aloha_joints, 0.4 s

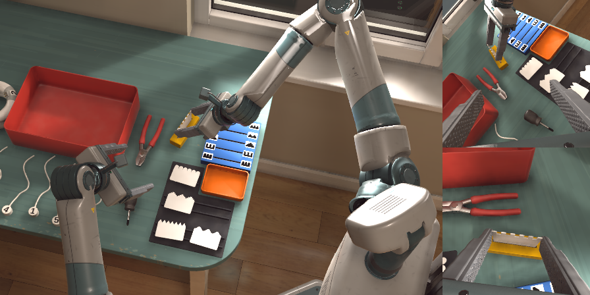R joints -55 128 36 129 -137 56 101, 625 -342 61, 64 -8 -77, -13 -99 0, 74. L joints 85 16 -56 79 -76 89 -61, 641 -68 249, -14 -64 -76, -82 50 -27, 104. Torso joints 573. Camera 229 517 1561, 16 -47 -87, -93 -37 3
[1.475, 0.274, -0.969, 1.379, -1.330, 1.559, -1.071, 0.81, -0.957, 2.227, 0.621, 2.251, -2.387, 0.976, 1.758, 0.58, 0.573]

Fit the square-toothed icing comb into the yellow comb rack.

[1.475, 0.273, -0.969, 1.378, -1.330, 1.560, -1.072, 0.81, -0.982, 2.228, 0.623, 2.247, -2.412, 0.976, 1.774, 0.47, 0.573]
